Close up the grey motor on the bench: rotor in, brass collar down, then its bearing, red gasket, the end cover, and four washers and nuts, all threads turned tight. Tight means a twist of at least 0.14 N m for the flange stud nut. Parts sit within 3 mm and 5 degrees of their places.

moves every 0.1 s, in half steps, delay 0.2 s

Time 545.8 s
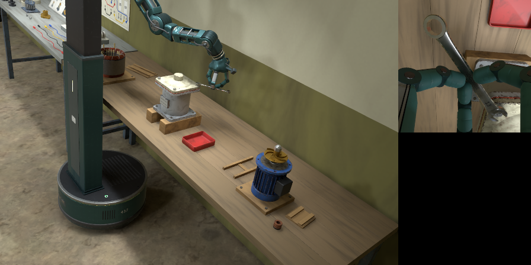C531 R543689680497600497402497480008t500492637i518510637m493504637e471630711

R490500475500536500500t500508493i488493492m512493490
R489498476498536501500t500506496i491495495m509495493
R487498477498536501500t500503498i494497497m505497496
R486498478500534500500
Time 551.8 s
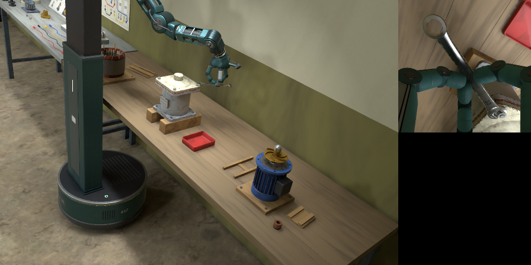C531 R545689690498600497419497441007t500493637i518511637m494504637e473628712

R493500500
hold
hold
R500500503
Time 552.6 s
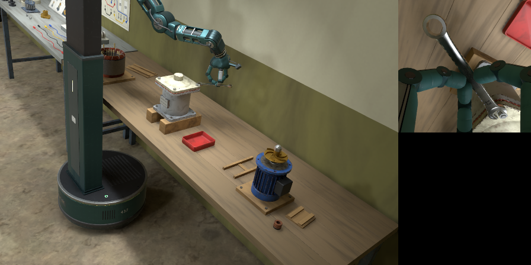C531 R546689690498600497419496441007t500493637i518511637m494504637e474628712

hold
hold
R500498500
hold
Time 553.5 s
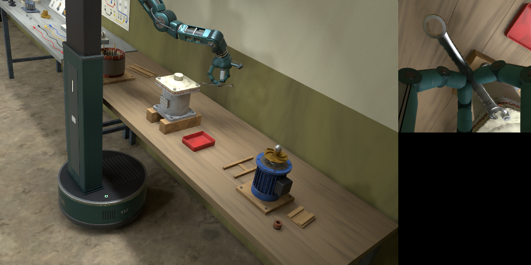C531 R548689691498600497419497441007t500493637i518511637m494504637e476626712

R500498493499508498500
R498500494500508500500
R498500494500506500500
R500500493499506498500
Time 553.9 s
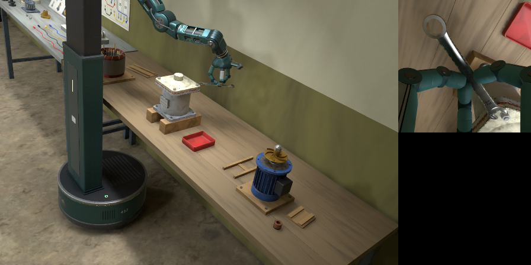C531 R548689690499600496417497444007t500493637i518511637m494504637e475627713

R500500493497508500500
R498498494497508500500
R498498494499508498500
R500498493500508500500
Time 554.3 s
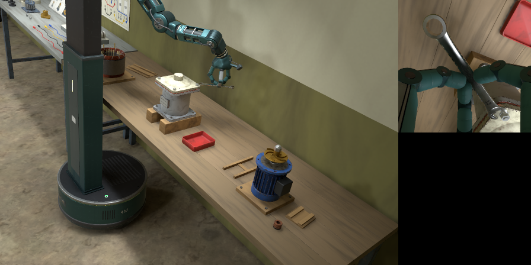C531 R547689688499600495414496450007t500493637i518511637m494504637e474627713

R500498493500506500500
R500498493499506498500
R500500493497508500500
R500500493497508500500
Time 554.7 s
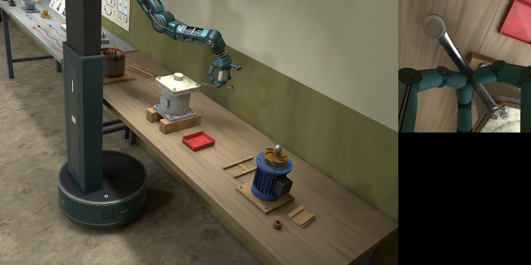C531 R547688686499600494411496454007t500493637i518511637m494504637e474628713

R499498496500506500500
R498498494500506500500
R500498493499508498500
R500500493499508498500
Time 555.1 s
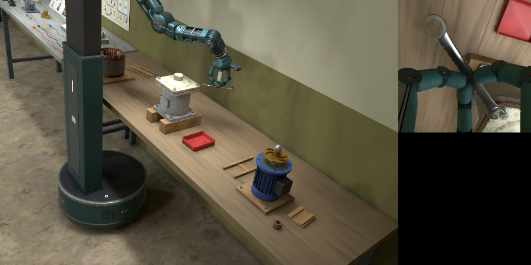C531 R547688685499600493409496459007t500493637i518511637m494504637e473628713

R498500494497506500500
R495500496498504501500
R493500500
R492498499
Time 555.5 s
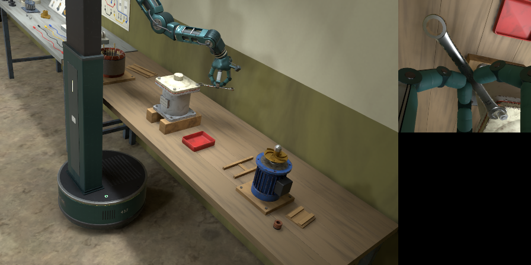C531 R547688683499600492407497464007t500493637i518511637m494504637e473629713

R493498498
R494498499
hold
R500500500
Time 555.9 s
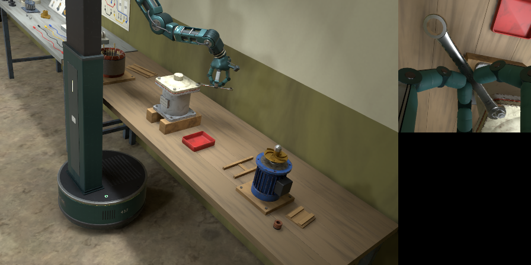C531 R545688683499600492406496465007t500493637i518511637m494504637e472630713

hold
hold
R497500500502500499500
R497500500504500499500
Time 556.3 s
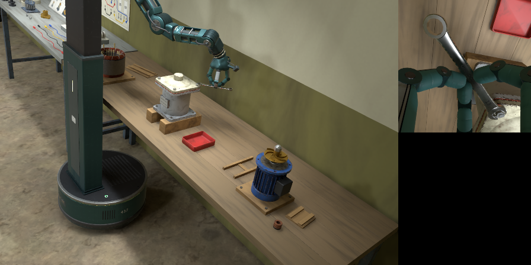C531 R545688683499600492406496465007t500493637i518511637m494504637e471630713

R494502499506500501500
R490502497506502501500
R492500493503508500500
R496500488501516502500
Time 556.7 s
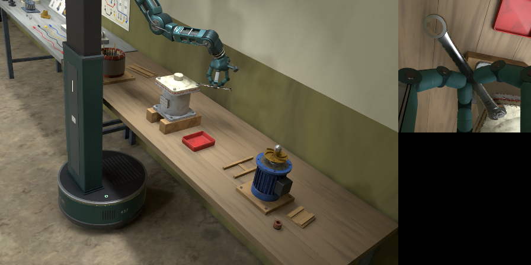C531 R545689683499600495406497465007t500493637i518511637m494504637e471630712

R497498482500524500500
R495498476500532500500
R492500473500536500500
R492500473500536500500
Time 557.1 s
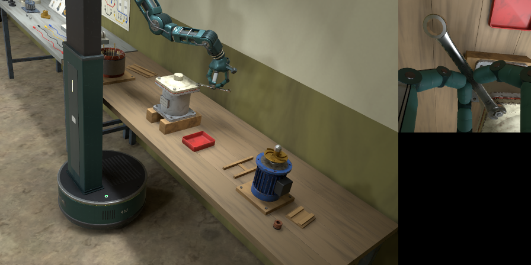C531 R544689680498600497402498479007t500493637i518511637m494504637e471630711

R490500475499536498500
R488498474499536498500
R486498475500534500500
R487500480500532500500
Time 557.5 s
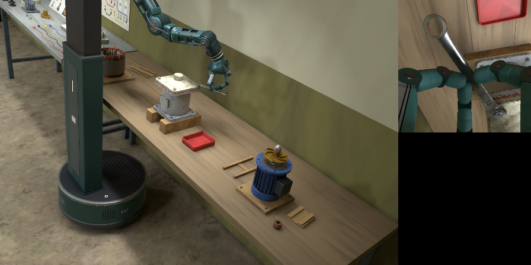C531 R542689674498600497400498506007t500493637i518511637m494504637e469631711

R489500486500522500500
R494498492500514500500
R496498495
hold
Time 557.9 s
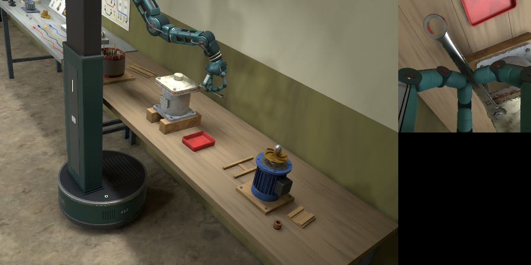C531 R540689670497600498403498526007t500493637i518511637m494504637e468632711

hold
hold
R498500497498504501500
R495500494500508500500
R490498490500516500500
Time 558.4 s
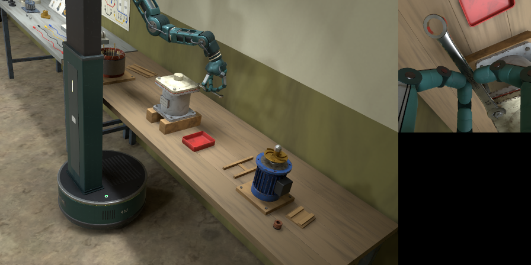C531 R539689670497600498404498528007t500493637i518511637m494504637e468632711

R487498487500520500500
R489500489500518500500
R491500492500512500500
hold
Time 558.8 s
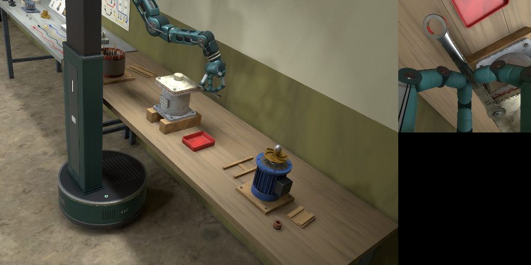C531 R538689668497600498407498538007t500493637i518511637m494504637e467632711

hold
R499500498500500500500
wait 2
R500498500
R501498502500498500500
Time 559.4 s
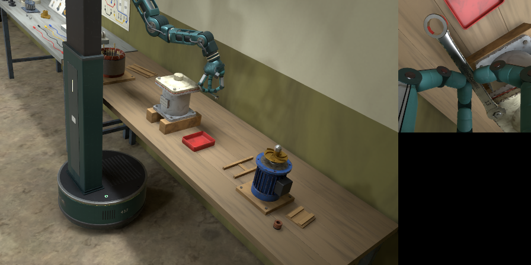C531 R537689667497600498410498543007t500493637i518511637m494504637e467633711

R506500501500496500500
R509500498
R512498493
R516498488
R517498487
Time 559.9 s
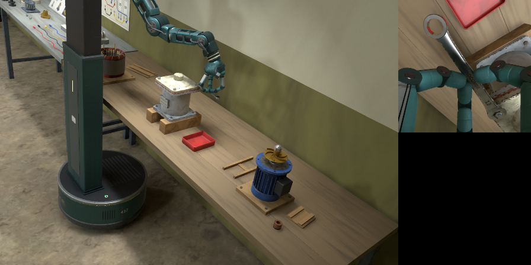C531 R538689667496600498409497542007t500493637i518511637m494504637e468632711

R514500489
R508500494
hold
hold
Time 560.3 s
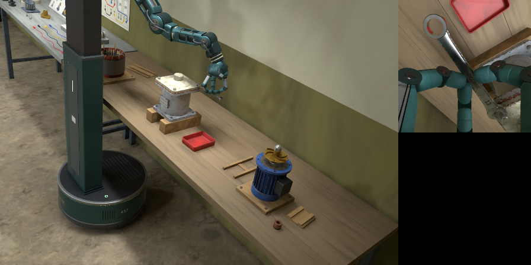C531 R541689664496600498409497542007t500493637i518511637m494504637e471628708

R502498503499496498500
R506498505500490500500
R511498511500482500500
R515498519500476500500
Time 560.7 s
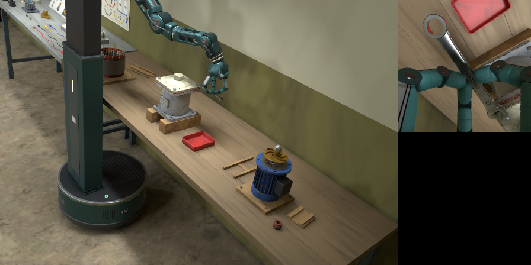C531 R541689664497600498409498541007t500493637i518511637m494504637e471628708

R517500525500470500500
R516498528500468500500
R515498529500466500500
R513500530500466500500
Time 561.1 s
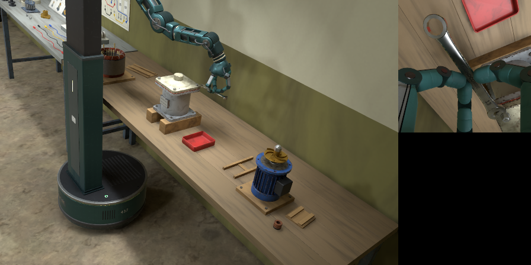C531 R545689668497600497403498524007t500493637i518511637m494504637e473626708

R513500530502466499500
R510500530503466500500
R509498531500466500500
R506498534500464500500
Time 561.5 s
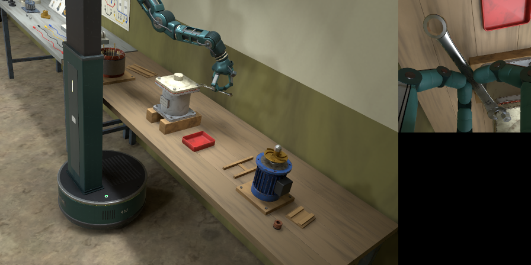C531 R547689674498600497400498502007t500493637i518511637m494504637e474626709

R501500534500464500500
R500498533500466500500
R499500531501466502500
R499500531501466502500
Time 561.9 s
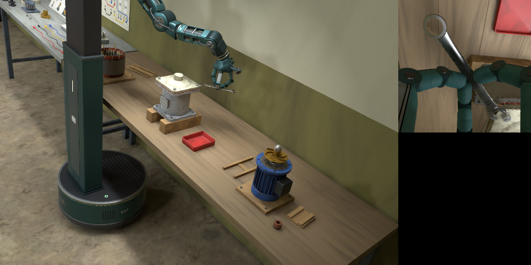C531 R549688681499600496404498472007t500493637i518511637m494504637e475626711

R495498529500470500500
R494498525500474500500
R495500519500480500500
R496500511501488502500
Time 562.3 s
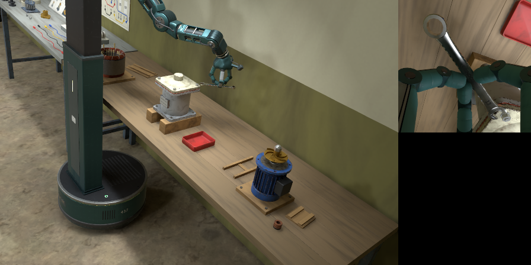C531 R549688687499600496412497452007t500493637i518511637m494504637e475626712

R496500505501494502500
hold
R500500500
hold
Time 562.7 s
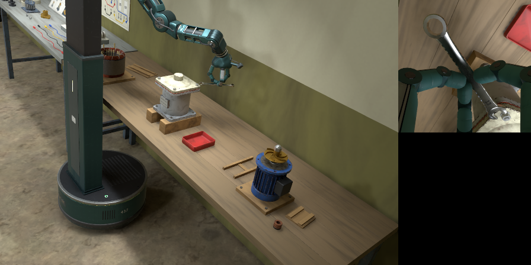C531 R548688691499600496420497440007t500493637i518511637m494504637e475627713

hold
R496500498
R489500496500502500500
R488500494
R489498496
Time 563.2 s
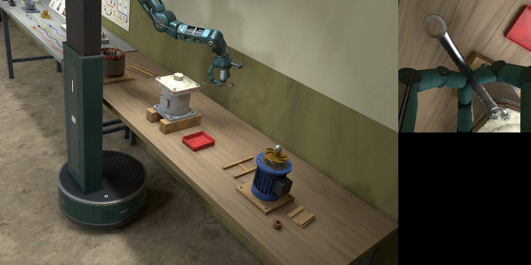C531 R548689691499600496420497440007t500493637i518511637m494504637e475627713

R492498496
R493500498
R493500498
hold
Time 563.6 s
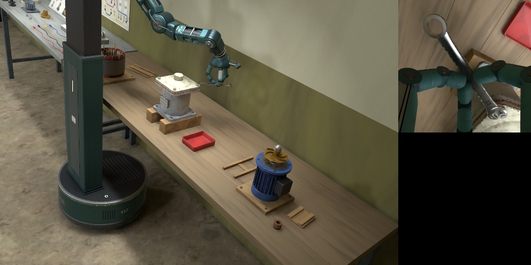C531 R545688690499600496419497441007t500493637i518511637m494504637e473628713

hold
R498500501
R506500505
R513500507
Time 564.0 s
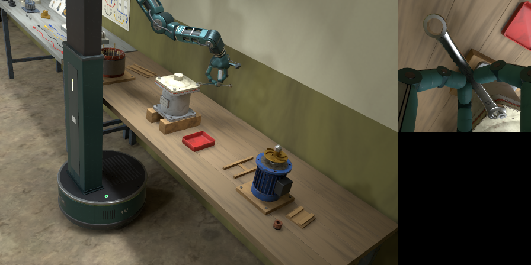C531 R545688690500600496419497441007t500493637i518511637m494504637e473629713

R516498508
R511498504
hold
R500500500
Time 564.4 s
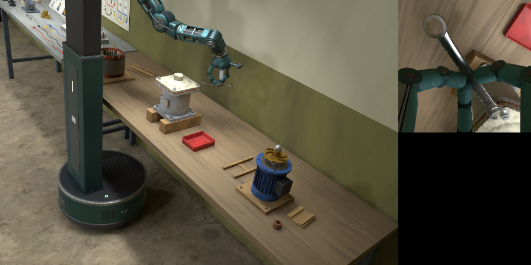C531 R547689690499600496419497441007t500493637i518511637m494504637e475627713

hold
hold
R496498498497500500500
R492498496
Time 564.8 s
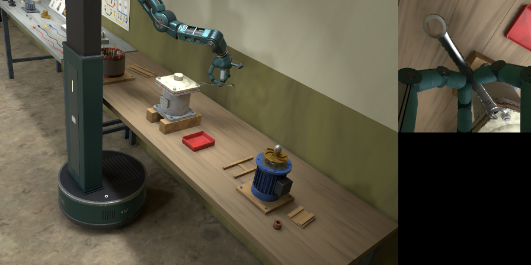C531 R548689691499600496419497441007t500493637i518511637m494504637e475626713

R488500497496500498500
R488498497496500498500
R489500496497500500500
R492498496
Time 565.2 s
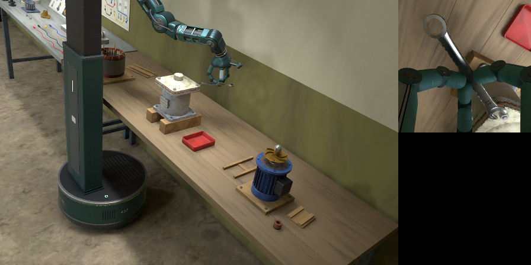C531 R547688690500600494419497441007t500493637i518511637m494504637e473629713

R493500498
R496500498
hold
hold
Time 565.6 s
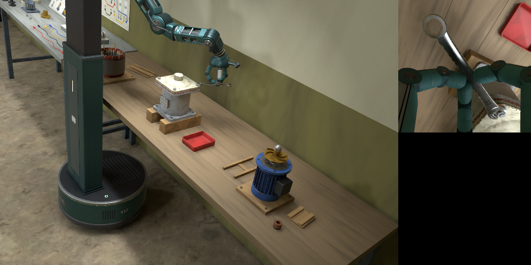C531 R545688689500600493419496441007t500493637i518511637m494504637e472630714

hold
R497500500
R493500498503500500500
R492500496505500504500
R494502495505502504500
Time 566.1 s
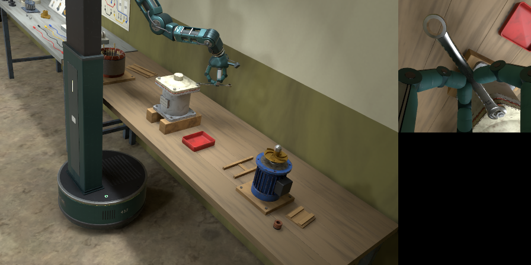C531 R544688689500600493419496441007t500493637i518511637m494504637e471630714

R498500491503508500500
R502500486502518499500
R501498479500528500500
R502498470500534500500
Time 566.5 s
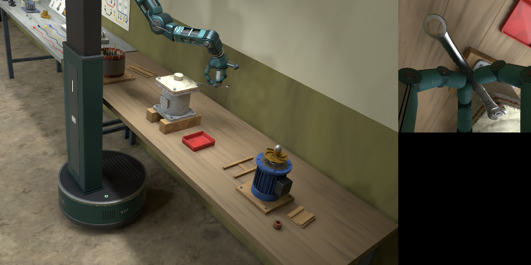C531 R543689688499600496417497444007t500493637i518511637m494504637e471630712

R501500469500534500500
R500500470500532500500
R499498478500524500500
R499498486499516498500
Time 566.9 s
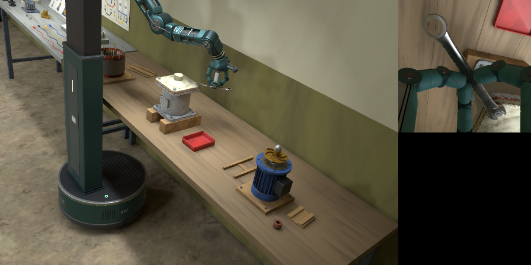C531 R544689683498600497407497463007t500493637i518511637m494504637e471629711

R498500491
hold
hold
hold
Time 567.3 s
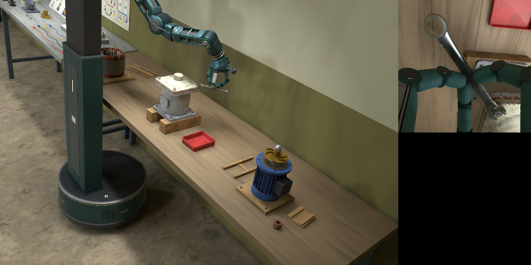C531 R544689680498600497403497476007t500493637i518511637m494504637e471630711

R499498496500502500500
R500498493500508500500
R497500487500516500500
R495500481500524500500
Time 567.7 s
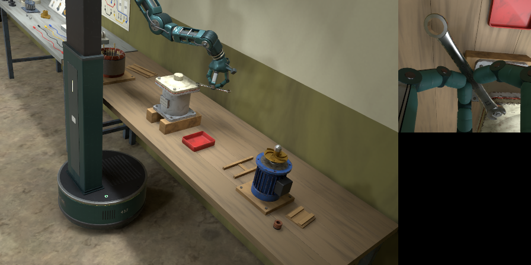C531 R543689680498600497403497478007t500493637i518511637m494504637e471630711

R493498475498528501500
R491500472498532501500
R488500471500532500500
R488500474499528498500
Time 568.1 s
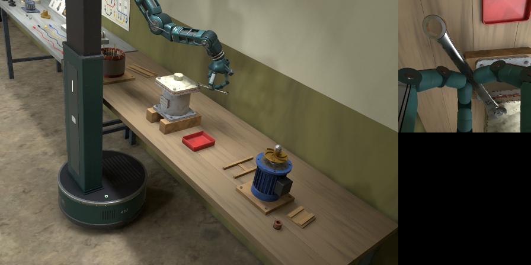C531 R543689676497600498400497496007t500493637i518511637m494504637e470630711

R490500480497520500500
R491500485498512501500
R494500489500506500500
R495500491
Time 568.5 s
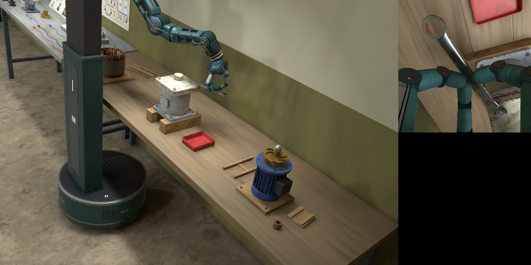C531 R541689673497600498401497514007t500493637i518510637m494504637e469631711

hold
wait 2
R496500495498498501500
R498500497500496500500
R499500498500496500500
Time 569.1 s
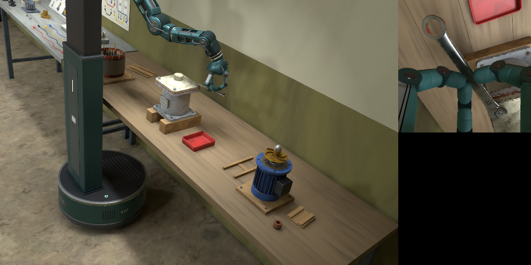C531 R541689672497600498401497515007t500493637i518510637m494504637e469631711

R500500500500496500500
R501500502500496500500
R504498499500496500500
R509498498
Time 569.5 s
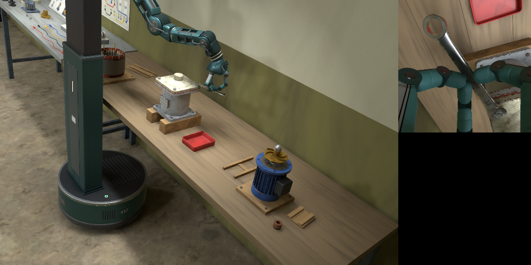C531 R541689673497600498401497513007t500493637i518510637m494504637e469631711

R516498495500498500500
R524496492
R525490490
R518484494
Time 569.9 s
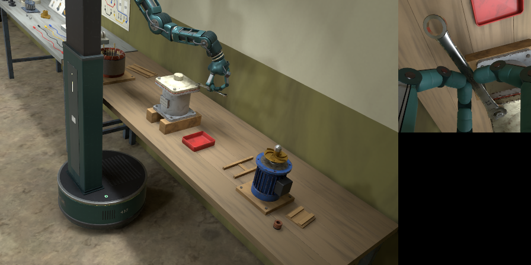C531 R543689672497600498401497512007t500493637i518511637m494504637e471629710

R510476497
R503474500
R498482501
R498494501
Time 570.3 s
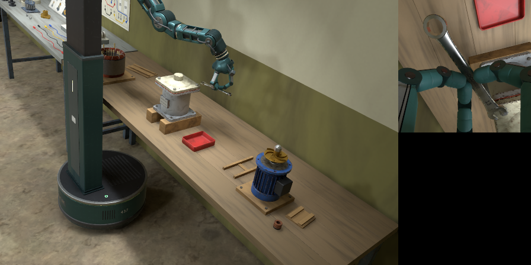C531 R547685671497600498401497511007t500493637i518511637m494504637e474625708

hold
hold
R502490493
R501478484499498498500
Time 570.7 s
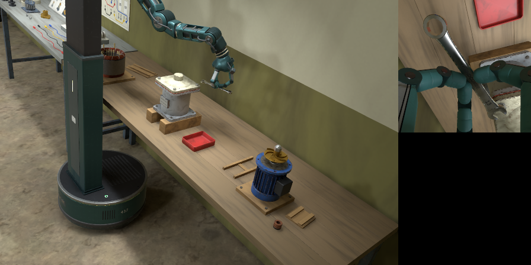C531 R547683671497600498401497511007t500493637i518511637m494504637e474625708

R490468460498492497500
R475466441498486497500
R445480441499480498500
R419502457501476502500
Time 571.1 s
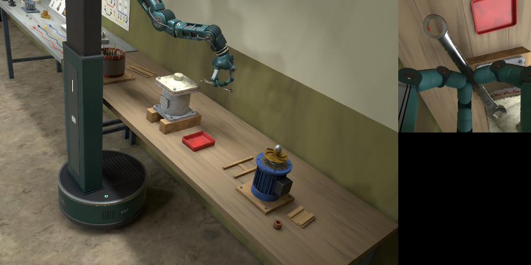C531 R546680667498600497400498509007t500493637i518511637m494504637e474624706

R413520481502476503500
R422526500501478502500
R445528510500484503500
R470524508500492503500
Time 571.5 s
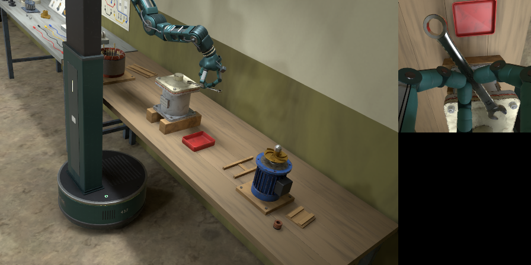C531 R529680657499600497400498490007t500493637i518511637m494504637e465628701

R490514503
R497504500501500502500
R500500500501500502500
hold
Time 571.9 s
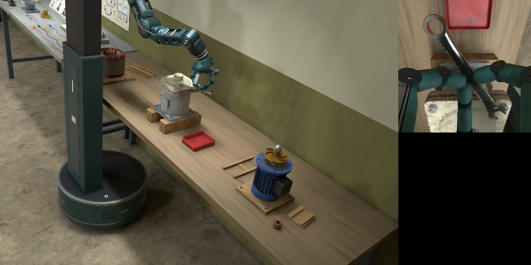C531 R523684659498600497401497484007t500493637i518511637m494504637e460633703

hold
R499506498
R498516497
R498520497
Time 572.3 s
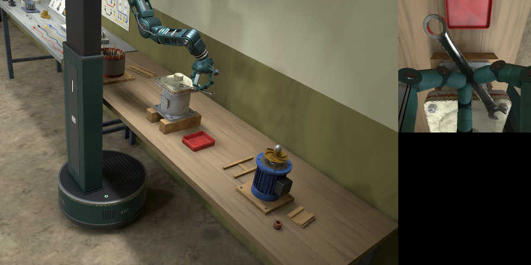C531 R523684659497600497401497484007t500493637i518511637m494504637e460633703

R498520497500502500500
R498512497
hold
hold
